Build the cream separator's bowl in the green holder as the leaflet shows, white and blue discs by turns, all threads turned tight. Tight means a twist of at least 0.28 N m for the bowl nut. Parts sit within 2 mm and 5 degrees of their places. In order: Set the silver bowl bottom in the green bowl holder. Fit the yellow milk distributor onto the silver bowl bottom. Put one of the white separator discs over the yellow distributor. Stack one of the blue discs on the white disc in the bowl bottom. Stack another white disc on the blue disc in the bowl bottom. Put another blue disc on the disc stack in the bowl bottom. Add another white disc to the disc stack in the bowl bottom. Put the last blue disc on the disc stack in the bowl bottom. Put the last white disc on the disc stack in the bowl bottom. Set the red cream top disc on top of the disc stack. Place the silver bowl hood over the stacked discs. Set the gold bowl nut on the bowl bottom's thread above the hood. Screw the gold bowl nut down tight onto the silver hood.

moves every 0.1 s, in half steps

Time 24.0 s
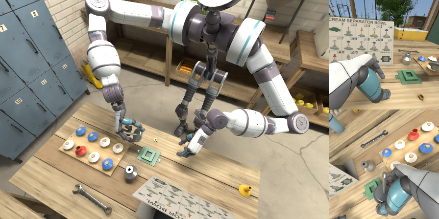C552 R466690357580555475440571464046t521513653i522603655m509556579e418582478 L524700343444582514524500597023t521472653i522412655m509445593e675678368

R566490422512490453500
R566494425511492455500
R553498437510494462500
R538498456507496472500
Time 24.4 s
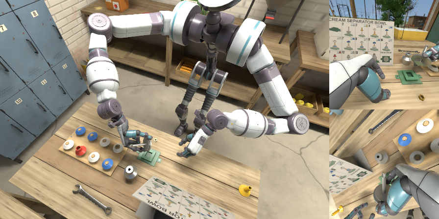C552 R478688343593532484464588468046t522513653i522603655m509556579e418602466 L524701342444582514524500597023t521472653i522412655m509445593e675678368

R522500476503498484500
R509500492501500493500
hold
hold
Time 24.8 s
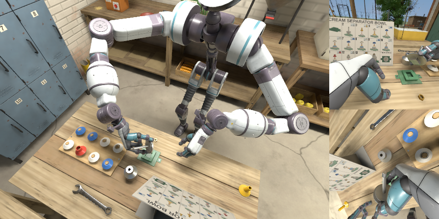C552 R480688341595528485469590469046t522513653i522603655m509556579e419607463 L524700343444582514524500597023t521472653i522412655m509445593e675678368

hold
hold
R500500500497500507500
R500504500492502519500
R502506501488502534500
